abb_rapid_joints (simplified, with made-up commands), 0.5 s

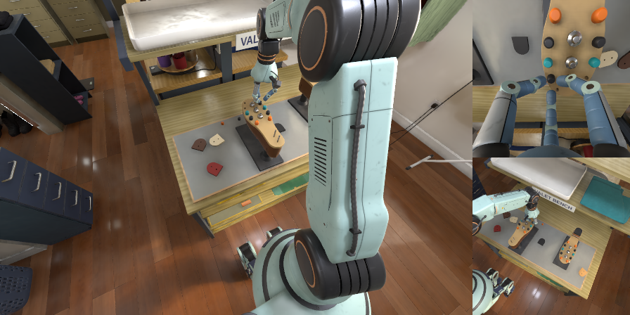R joints 16 26 79 2 67 -75, 527 -151 206, 0 -1 -100, 52 85 0, 20, tips 0 -18 146, 16 9 146, -16 9 146. Torso joints 266. Base. Camera 37 181 661, 49 -22 -84, -41 -91 0
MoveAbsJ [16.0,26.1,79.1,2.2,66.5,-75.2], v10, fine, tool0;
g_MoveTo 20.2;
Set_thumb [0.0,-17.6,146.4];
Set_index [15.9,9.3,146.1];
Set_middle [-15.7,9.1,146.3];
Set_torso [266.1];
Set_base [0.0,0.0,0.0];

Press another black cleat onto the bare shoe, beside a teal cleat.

MoveAbsJ [16.0,26.3,79.3,2.2,66.2,-75.2], v10, fine, tool0;
g_MoveTo 4.3;
Set_thumb [0.0,-7.8,146.4];
Set_index [10.1,5.5,146.1];
Set_middle [-9.0,5.5,146.3];
Set_base [0.2,0.0,0.0];
